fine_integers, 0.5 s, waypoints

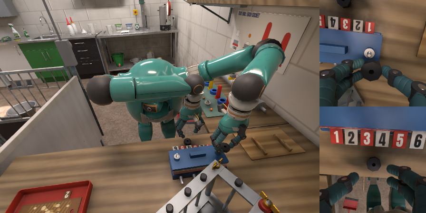R 373 117 78, -1 0 -100, 10 -100 -1, 46, tips 0 -32 145, 12 31 147, -12 31 147. L 505 205 128, -1 -1 -100, -6 100 0, 27, tips 0 22 145, 12 -21 147, -12 -22 147. Base. Camera 797 -46 552, -80 8 -60, 13 99 -5
37270,11698,7798,-31335,-1508,187,4623,0,-3205,14546,1152,3116,14679,-1152,3141,14695,50501,20507,12750,890,-31285,82,2661,0,2211,14520,1151,-2110,14668,-1152,-2211,14671,0,0,0

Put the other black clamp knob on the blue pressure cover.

37263,11731,7718,-31330,-1512,183,4635,0,-3215,14542,1151,3016,14679,-1151,3041,14695,50818,20032,12678,2527,-31199,92,1204,0,1195,14209,1151,-1289,14450,-1152,-1278,14430,3,4,-1
